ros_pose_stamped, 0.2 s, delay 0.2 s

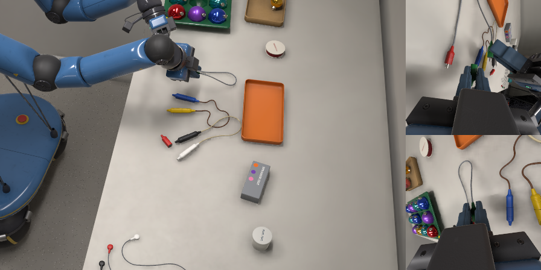R 745 15 71, 33 51 -79, 4 -85 -53, 12. L 671 55 59, 56 -62 -55, 15 -58 80, 13. Camera 949 -1210 1398, -8 60 -79, 97 22 7
right_pose: {position: {x: 0.7453, y: 0.0147, z: 0.0715}, orientation: {x: -0.947, y: 0.029, z: -0.167, w: 0.274}}
right_gripper: {position: 0.0119}
left_pose: {position: {x: 0.6712, y: 0.0546, z: 0.0591}, orientation: {x: 0.858, y: 0.198, z: 0.233, w: 0.413}}
left_gripper: {position: 0.0129}

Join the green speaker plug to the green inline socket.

right_pose: {position: {x: 0.7453, y: 0.0147, z: 0.0716}, orientation: {x: -0.947, y: 0.029, z: -0.167, w: 0.274}}
right_gripper: {position: 0.0001}
left_pose: {position: {x: 0.6740, y: 0.0512, z: 0.0603}, orientation: {x: 0.842, y: 0.227, z: 0.220, w: 0.437}}
left_gripper: {position: 0.0000}
